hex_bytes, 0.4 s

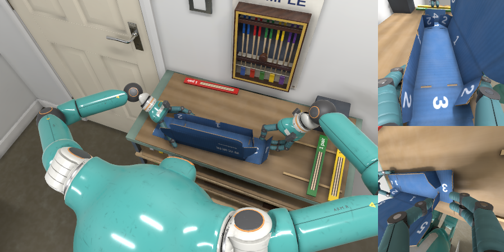R 193 910 524, -51 85 13, 78 52 -34, 30, tips 0 -24 145, 12 23 146, -12 24 146. L -113 965 628, 74 57 -36, -44 0 -90, 126, tips 0 78 145, 12 -66 146, -12 -66 147. Base. Camera 1855, -8 83 55, 100 9 0

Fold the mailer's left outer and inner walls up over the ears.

8038FA7EA5FE7EF7EAC058007B881F80082681680082880880080080080080080003E800800800800800800800800800800800800
